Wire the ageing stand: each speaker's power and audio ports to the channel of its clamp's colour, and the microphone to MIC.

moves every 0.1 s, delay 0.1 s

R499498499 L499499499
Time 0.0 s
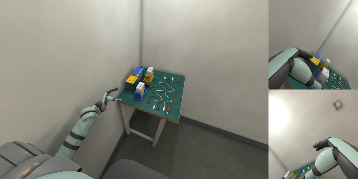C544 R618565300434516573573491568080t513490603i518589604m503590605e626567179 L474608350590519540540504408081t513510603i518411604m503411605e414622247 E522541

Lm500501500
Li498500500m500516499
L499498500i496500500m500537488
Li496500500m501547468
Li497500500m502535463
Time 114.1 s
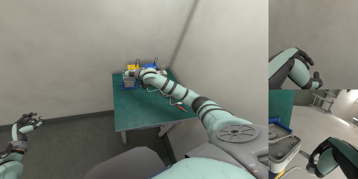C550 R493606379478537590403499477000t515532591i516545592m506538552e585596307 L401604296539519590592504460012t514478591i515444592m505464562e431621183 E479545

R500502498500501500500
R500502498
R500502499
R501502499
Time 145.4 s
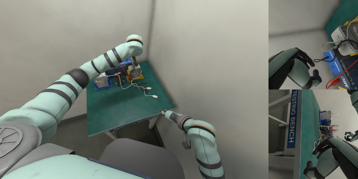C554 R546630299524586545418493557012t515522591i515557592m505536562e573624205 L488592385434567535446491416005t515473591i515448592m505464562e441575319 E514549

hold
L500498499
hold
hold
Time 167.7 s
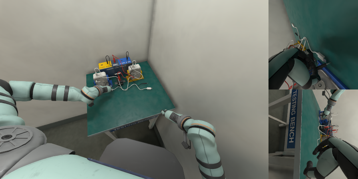C554 R546630300524586545418493557012t515522591i515557592m505536562e574624206 L449635352468559574405481474000t515470590i516455592m506463561e385561293 E514549

Lt501491496i501508495m500500497
L500499499t500493498i501507496
Lt500495499i500506497m500500497
hold
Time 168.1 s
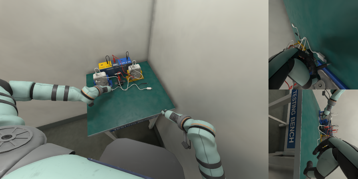C554 R546630300524586545418493557012t515522591i515557592m505536562e574624206 L449635352468559574405481474000t515468590i517455592m506463557e385560293 E514549

Lt501496498m500500498
Lm500500498
L501495498t502494497i502508494m500499498
L502487496t502493497i502509494
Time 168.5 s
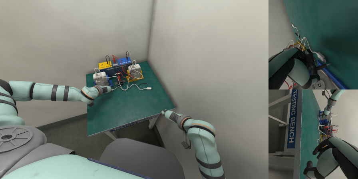C554 R546630300524586545418493557012t515522591i515557592m505536562e574624206 L448635352468559574405481474000t514468590i516455593m506463554e385560293 E514549

L502479494501496499500t502492496
L501475494503491499500t501492496
L501474495505487499500
L502476497506485499500t501491496i502510494
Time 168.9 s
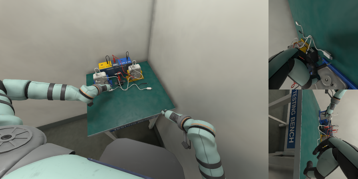C554 R546630300524586545418493557012t515522591i515557592m505536562e574624206 L449627350464558573407483468000t515469590i516455592m506462553e384558292 E514549

L501479498506484500500t502489494i503512492
L501479499506483500500t502487493i503513490
L501479498507483499500t503486492i504515489
L501479498507483499500t503484490i504516487e511513510
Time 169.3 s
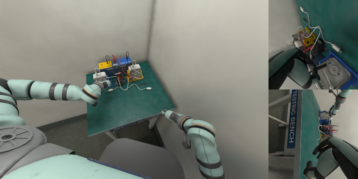C554 R546630300524586545418493557012t515522591i515557592m505536562e574624206 L448617350445552566419489442000t514468590i516455593m506462553e387563295 E514549

L500479498506483500500t503483489i504517486
L500478499506484500500
L500479499507484500500
L500479499507483500500
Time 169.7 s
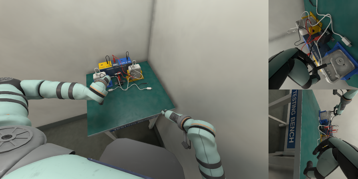C554 R546630300524586545418493557012t515522591i515557592m505536562e574624206 L448609349432548556434495425000t514468590i516455593m506462553e391567298 E514549

L498481503506483500500
L495485509506483500500
L492490514506484500500
L490495518506486500500e512509505
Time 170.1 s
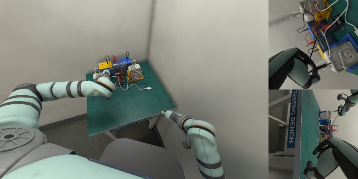C554 R546630300524586545418493557012t515522591i515557592m505536562e574624206 L446601351419544539459504409000t514468590i516455593m506462553e400580300 E514549

L490498518505489500500
L492498515504492500500
L495499509502495500500t503484490i504516487
L499499502501498500500t502488493i503513491m500500499
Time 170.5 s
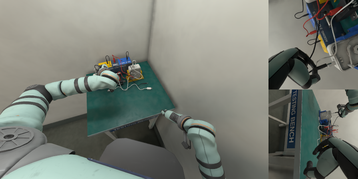C554 R546630300524586545418493557012t515522591i515557592m505536562e574624205 L442600358414542529473509404000t514468590i516455593m506462553e403581301 E514549

L500498499t501492496i502509494
hold
hold
L499501505498500499500
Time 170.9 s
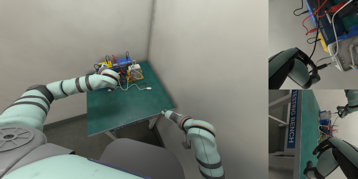C554 R546630300524586545418493557012t515522591i515557592m505536562e574624206 L441601359414542527474510404000t514468590i516455593m506462552e403582302 E514549

L497504511496500497500
L497504511496501497500
L498503508496501497500t502490495i503511493m500500501
Lt501491496i502509494
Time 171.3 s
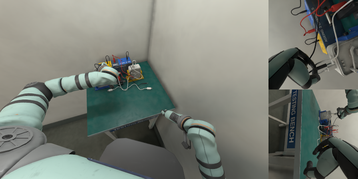C554 R546630300524586545418493557012t515522591i515557592m505536562e574624206 L440603363415546526474507404000t514468590i516455593m506462552e402578303 E514549

L500498500
L500498499
hold
hold
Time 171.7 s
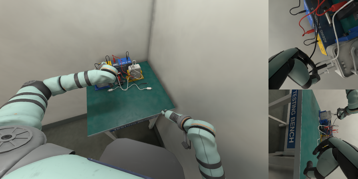C554 R546630300524586545418493557012t515522591i515557592m505536562e574624206 L440603364416548525474505404000t514468590i516455593m506462553e402577303 E514549

hold
L500499499
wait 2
L499501497
L498502497500499500500
L498501498
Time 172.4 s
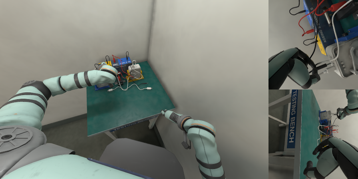C554 R546630300524586545418493557012t515522591i515557592m505536562e574624205 L440604364416548525474505404000t514468590i516455593m506462553e402577303 E514549

L499501498
L499503498
L498504498
hold
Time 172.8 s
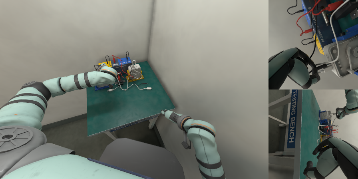C554 R546630300524586545418493557012t515522591i515557592m505536562e574624206 L439606363416548524475505403000t514468591i516455593m506462553e401578302 E514549

Lt501490495i502511493
Lt502488494i503512492
Lt502487492i503514490
L499500499t503483489i504517487
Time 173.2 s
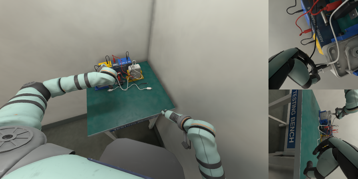C554 R546630300524586545418493557012t515522591i515557592m505536562e574624206 L438606363416548524475505403000t514468591i516455593m506462553e401578302 E514549

L499504499t504480486i505519484
L499508499500500501500t504479485i505520483
L499508499e501500501
L499509498e500499501
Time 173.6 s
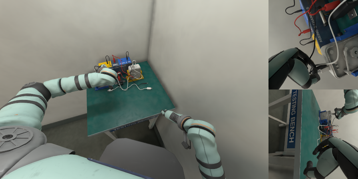C554 R546630300524586545418493557012t515522591i515557592m505536562e574624206 L438607363415547525475505403000t514468591i516455593m506462553e401579303 E514549

L498509499
L498510499
hold
hold
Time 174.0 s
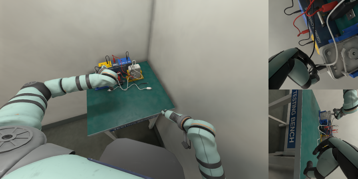C554 R546630300523586545418492557012t515522591i515557592m505536562e573624207 L438609364415547525475506403000t512468591i515454593m506462553e401578304 E514549

hold
hold
L496503499
L496500499
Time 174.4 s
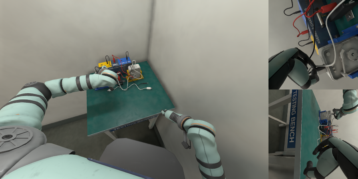C554 R546630300523586545418492557012t515522591i515557592m505536562e573624206 L438609364415547525475506403000t512468591i515454593m506462553e401578303 E514549

L496498499
L497496499
L497496499
hold
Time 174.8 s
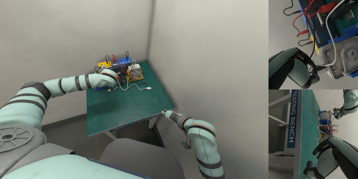C554 R546629299524586545418493557012t515522591i515557592m505536562e574624205 L438609363416548524475505403000t513468591i516455592m506462553e401578302 E514549

hold
hold
L499498499
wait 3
L500498499
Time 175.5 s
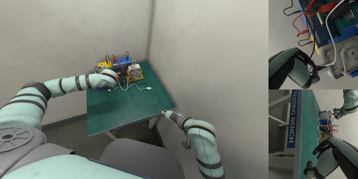C554 R546630299524586545418493557012t515522591i515557592m505536562e574624205 L439609363415547524475505403000t513468592i516455592m506462553e401578302 E514549

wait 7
Li505520483
Lt504483488i504515488m500500502
Lt502495495i501503495m500500505
Lt501505499i499493499m500502507
Lt501507499i499490500m500501504
Li498490501
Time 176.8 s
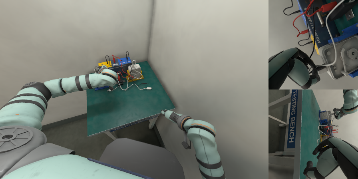C554 R546629299524586545418493557012t515522591i515557592m505536562e574624205 L439609363415547524475505403000t514469590i516455590m506463558e402578302 E514549

L501499499i499494501m499500503
L501499499t500501500
L501498499
L505494497i500499500
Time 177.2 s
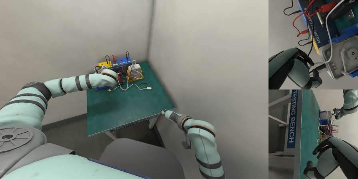C554 R546630300524586545418493557012t515522591i515557592m505536562e574624206 L439609363415547524475505403008t514475590i514445592m505464561e402578303 E514549

L510490495t500503500i500496500
L514487495
L515485495i500498500
L511489496i500501500
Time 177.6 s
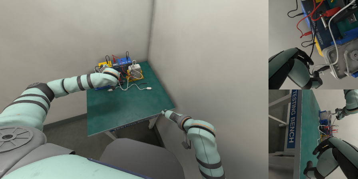C554 R546630300524586545418493557012t515522591i515557592m505536562e574624206 L443605362415548524475505403012t514477590i514442592m505464562e405581303 E514549

hold
hold
Li500501500
L500499498
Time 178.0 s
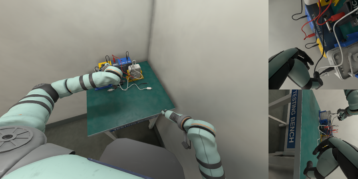C554 R546630299524586545418493557012t515522591i515557592m505536562e574624206 L445603361415547524475505403012t514478590i514443592m505464562e407582304 E514549

L502502496499501499500
L507511492496504498500e501511494
L514522486492509497500e502526484
L518529479490513495500e503538473
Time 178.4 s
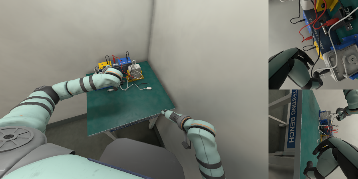C554 R546630299524586545418493557012t515522591i515557592m505536562e574624205 L447607359418550526470501404012t514478590i514443592m505464562e407585302 E514549

L518532473489515494500e504546460
L513529472491516494500e505549448
L504523473495515496500e505546438
L491516475499512500500e507540432
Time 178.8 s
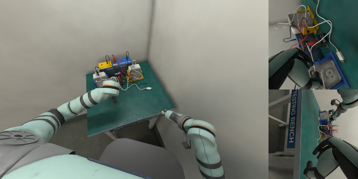C554 R546630300524586545418493557012t515522591i515557592m505536562e574624206 L455621348430562535449491415012t514478590i514443592m505464562e409604285 E514549

L479509479502508505500e508531431
L471504481504505508500e508521437
L470501484504502510500e507512448
L477499488503500509500e506507465
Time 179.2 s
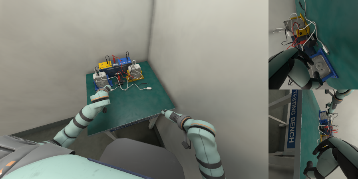C554 R546630300524586545418493557012t515522591i515557592m505536562e574624206 L444625340430556544441489420012t514478590i514443592m505464562e412618256 E514549

L488498494e503503483
L496499498e501501495
L500499499500500501500e500500499
hold
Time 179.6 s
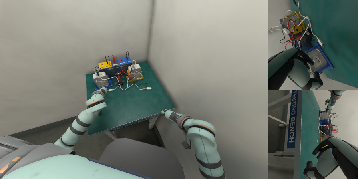C554 R546630300524586545418493557012t515522591i515557592m505536562e574624206 L439625337427551545441487420012t514478590i514443592m505464562e414620246 E514549

hold
B499502503
B497507512
B494515525
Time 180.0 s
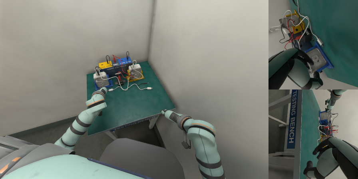C554 R546630300523586545418493557012t515522591i515557592m505536562e573624206 L439625337426550545442486420012t514478590i514443592m505464562e413620247 E514549

L497499499 B491523539
B487530551
B484535560
B483538566
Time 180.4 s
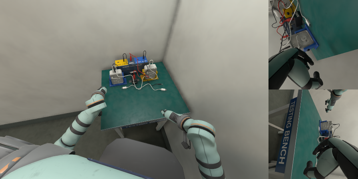C554 R546630299523586545418493557012t515522591i515557592m505536562e573624205 L439625337426551545442486420012t514478590i514443592m505464562e413620246 E514549

B482540570
B481541571
B481540569
B483537563
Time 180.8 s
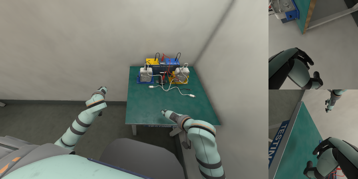C554 R546630299524586545418493557012t515522591i515557592m505536562e576624204 L440625337427551545441486420012t514478590i514443592m505464562e417620249 E514549

B486532555
B489526545
B492519533
B495511519
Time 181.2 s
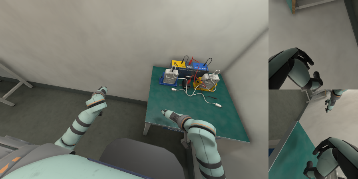C554 R547629300524586545418493557012t515522591i515557592m505536562e576624205 L440625337427551545441487420012t514478590i514443592m505464562e417620248 E514549

hold
hold
hold
hold
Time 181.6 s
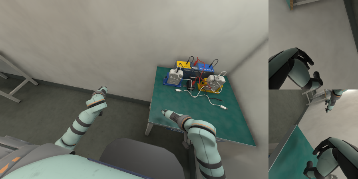C554 R546630300524586545418493557012t515522591i515557592m505536562e574624206 L440625338427550545441487420012t514478590i514443592m505464562e414620247 E514549

hold
hold
hold
hold
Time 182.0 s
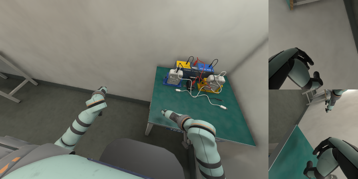C554 R546630300524586545418493557012t515522591i515557592m505536562e574624206 L440625338427551545441487420012t514478590i514443592m505464562e414620247 E514549

hold
R503500503499503501500
R512505515496510505500e501501512
R526511531493522512500e505501525
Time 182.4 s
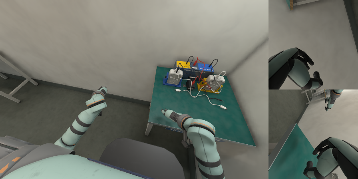C554 R549631303523588541422492563012t515522591i515557592m505536562e574624209 L440625338427550545441487420012t514478590i514443592m505464562e414620247 E514549

R541514546491534520500e505501536
R552514557490543527500e504499546
R556510561491549533500e503496552
R554504559492550537500e502492552
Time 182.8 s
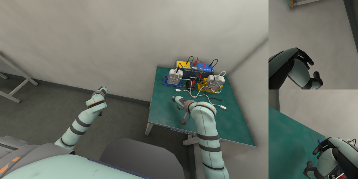C554 R566637323508598519469484594012t515522591i515557592m505536562e576624222 L440625337427550545441487420012t514478590i514443592m505464562e414620246 E514549

R548500552494547537500e500489548
R536498541497540533500e498489538
R524498529498530525500e498491527
R513498515499517514500
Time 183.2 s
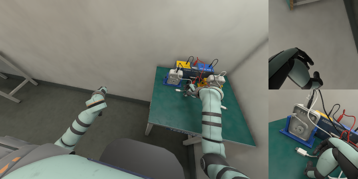C554 R583638343466592518538496592012t515522591i515557592m505536562e576620243 L440625337427551545441486420012t514478590i514443592m505464562e413620246 E514549

R505497505
hold
hold
R500501500500500500500t500501500i500499500
R495507503t500501499e504500499
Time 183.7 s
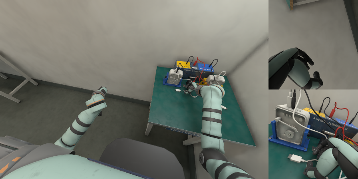C554 R585638347461590521547500588011t515522591i515557592m506535561e576618247 L440625337427550545441487420012t514478590i514443592m505464562e414620246 E514549

R490514505t500505498i500496498m500501500e508499498
R491517506500500500500t500509497i501492497m500501499e511498498
R495514504t501512495i502489495m500500498e511497498
R499511500t501510496i502491496m500500497e507498499
